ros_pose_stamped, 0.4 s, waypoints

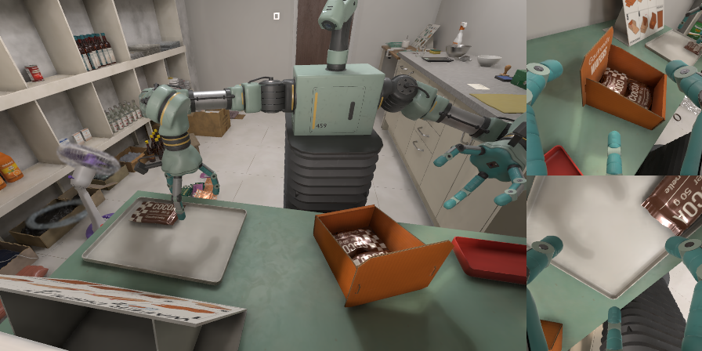R 417 -427 121, 4 1 -100, -100 3 -4, 119, tips 0 -68 147, 58 34 147, -58 34 147. L 487 186 205, 46 -82 -34, -55 -56 62, 119, tips 0 68 147, 59 -34 147, -58 -34 147. Base. Camera 910 -205 527, -82 -5 -56, -4 100 -3
right_pose: {position: {x: 0.4173, y: -0.4271, z: 0.1211}, orientation: {x: -0.697, y: 0.716, z: -0.013, w: 0.019}}
right_gripper: {position: 0.1187}
right_thumb: {thumb_x: 0.0000, thumb_y: -0.0677, thumb_z: 0.1466}
right_index: {index_x: 0.0580, index_y: 0.0337, index_z: 0.1465}
right_middle: {middle_x: -0.0582, middle_y: 0.0340, middle_z: 0.1468}
left_pose: {position: {x: 0.4868, y: 0.1859, z: 0.2050}, orientation: {x: 0.806, y: -0.138, z: 0.362, w: 0.447}}
left_gripper: {position: 0.1195}
left_thumb: {thumb_x: 0.0000, thumb_y: 0.0677, thumb_z: 0.1468}
left_index: {index_x: 0.0590, index_y: -0.0339, index_z: 0.1468}
left_middle: {middle_x: -0.0585, middle_y: -0.0337, middle_z: 0.1467}
base: {forward: 0.0000, left: 0.0000, turn_left: 0.000}

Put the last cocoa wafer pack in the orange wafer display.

right_pose: {position: {x: 0.3686, y: -0.5372, z: 0.1029}, orientation: {x: -0.689, y: 0.724, z: -0.011, w: 0.014}}
right_gripper: {position: 0.1249}
right_thumb: {thumb_x: 0.0000, thumb_y: -0.0699, thumb_z: 0.1466}
right_index: {index_x: 0.0613, index_y: 0.0352, index_z: 0.1466}
right_middle: {middle_x: -0.0604, middle_y: 0.0351, middle_z: 0.1468}
left_pose: {position: {x: 0.4867, y: 0.1859, z: 0.2050}, orientation: {x: 0.806, y: -0.138, z: 0.362, w: 0.447}}
left_gripper: {position: 0.1192}
left_thumb: {thumb_x: 0.0000, thumb_y: 0.0680, thumb_z: 0.1462}
left_index: {index_x: 0.0585, index_y: -0.0337, index_z: 0.1466}
left_middle: {middle_x: -0.0580, middle_y: -0.0338, middle_z: 0.1472}
base: {forward: 0.0008, left: -0.0004, turn_left: 0.001}
